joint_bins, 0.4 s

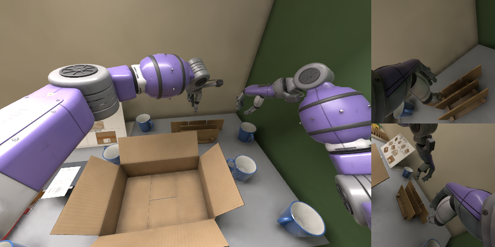R joints 78 32 -23 82 70 -79 -28, 623 -173 1039, 14 16 -98, 63 75 21, 20, tips 15 30 124, 21 64 126, 4 65 125, -13 66 122. L joints 116 14 -96 66 60 -70 69, 674 31 1003, -1 0 -100, -98 -17 1, 30, tips 15 -25 125, 24 -69 125, 6 -69 126, -10 -40 66. Torso joints 446. Base. Head 7 41. Camera 164 11 1338, 75 10 -66, 13 -99 0

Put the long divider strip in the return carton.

128 128 128 128 128 128 128 52 128 128 128 128 128 128 128 128 128 128 128 128 106 110 129 73 122 154 109 79 128 128 128 128 128 128 128 128 128 128 128 128 128 128 128 128 128 128
